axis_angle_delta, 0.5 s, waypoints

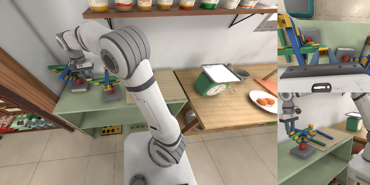R 474 410 204, 1 0 -100, -13 99 0, 29. Base. Camera -1 142 610, 62 -7 -78, -11 -99 0

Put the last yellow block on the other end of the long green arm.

position: 0.0 -0.1 -0.8; rotation: -0.69 0.03 -0.73 0.1; gripper: 0.0
base: 0.0 0.0 0.0
